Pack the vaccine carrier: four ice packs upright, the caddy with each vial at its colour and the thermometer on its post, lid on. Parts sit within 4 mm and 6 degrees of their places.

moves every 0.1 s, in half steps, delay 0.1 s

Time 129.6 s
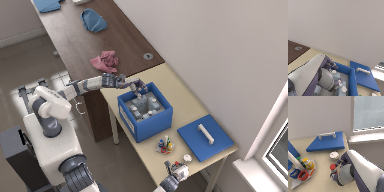C551 R547882435482570569597500525010t515528624i515562626m506544574r490540566l478539559e470862343 L500818516566565461449500414020t515478624i515429625m506457574r490459566l479461559e396838542

Rt501513496i502487495m500500497r500500497l501500497
Rt501515496i502486495m500500497
Rt501515496m500500497r500500497l501500497
Rt502515496m500500497r500500497
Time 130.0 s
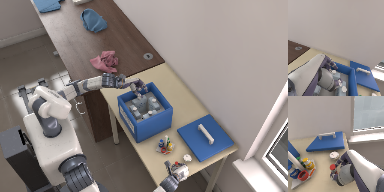C551 R547882435482570569597500525008t515528624i516560625m506544572r490540563l479539557e470862343 L500818516566565461449500414020t515478624i515429625m506457574r490459566l479461559e396838542

Rm500500497r500500497l500500498
R500490503500502500500m500500497r500500497l500500498
R496472505500504500500
R488460517500510500500m500500497r500501497l500501498
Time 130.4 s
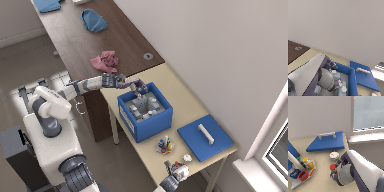C551 R547881436483570569597500524008t515528624i516560625m506544568r490540560l479540554e470862343 L500818516566565461449500414020t515478624i515429625m506457574r490459566l479461559e396838542

R474458532500520500500
R461464547500530500500m500500497l500501498
R457468555500536500500m500500497r499501499l500501499
R453474558500536500500
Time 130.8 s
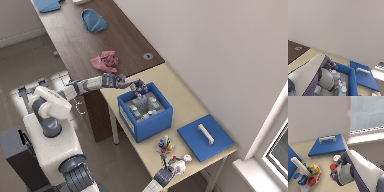C551 R542873443494570571600500509008t515529624i516560625m506544565r491541557l479541552e463868353 L500818516566565461449500414020t515478624i515429625m506457574r490459566l479461559e396838542

R453480561500538500500
R455486559500536500500m500501499r500502499e457526582
R458492557500532500500e482512556
R467502545499526498500e496504531
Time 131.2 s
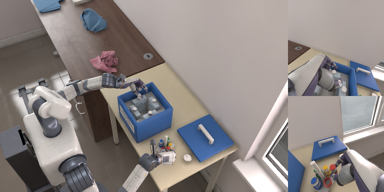C551 R534869453510570571599500486008t515529624i516560625m507544563r490542557l478541551e455874367 L500818516566565461449500414020t515478624i515429625m506457574r490459566l479461559e396838542

R479516528500516500500e496502515
R490518513500508500500e497500502
R495512504
hold
